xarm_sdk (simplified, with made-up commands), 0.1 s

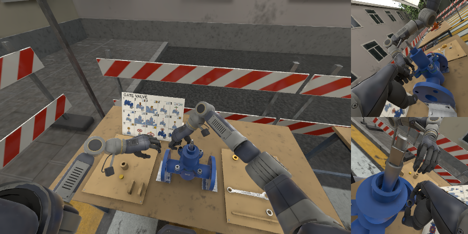R 478 52 902, -18 -6 -98, -30 95 0, 15, tips 17 26 106, 17 68 108, 6 44 71, -10 41 63, -22 40 56. L 411 167 943, 22 -40 -89, -44 78 -46, 40, tips 15 -19 124, 21 -74 125, 4 -74 125, -12 -75 122, -28 -77 109. Base. Camera 114 15 1490, 70 12 -70, 17 -99 0
right.set_servo_cartesian([478.3, 51.8, 901.6, 179.9, -10.8, -162.3])
right.set_gripper_position(136)
right.move_thumb(17.2, 25.7, 106.4)
right.move_index(17.3, 67.9, 108.0)
right.move_middle(6.2, 44.1, 71.3)
right.move_ring(-9.9, 41.0, 62.6)
right.move_little(-21.8, 40.1, 56.4)
left.set_servo_cartesian([411.0, 167.1, 943.4, -152.9, -0.1, -150.8])
left.set_gripper_position(353)
left.move_thumb(15.2, -19.3, 124.4)
left.move_index(21.0, -74.4, 125.4)
left.move_middle(4.1, -74.1, 124.9)
left.move_ring(-12.4, -74.9, 122.0)
left.move_little(-27.9, -77.0, 109.0)
base.move(0.0, 0.0, 0.0)

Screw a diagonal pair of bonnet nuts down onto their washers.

right.set_servo_cartesian([478.7, 51.5, 912.1, 179.9, -10.8, -162.4])
right.set_gripper_position(129)
right.move_thumb(17.2, 26.0, 106.4)
right.move_index(17.3, 68.0, 107.9)
right.move_middle(5.8, 43.7, 73.2)
right.move_ring(-9.9, 40.9, 64.3)
right.move_little(-21.7, 40.1, 57.8)
left.set_servo_cartesian([410.9, 167.0, 943.4, -153.0, 0.0, -150.8])
left.set_gripper_position(354)
left.move_thumb(15.4, -19.6, 123.8)
left.move_index(21.0, -74.3, 125.2)
left.move_middle(4.1, -73.9, 124.7)
left.move_ring(-12.4, -74.8, 122.0)
left.move_little(-27.9, -76.8, 109.0)
base.move(-0.2, -0.1, 0.0)
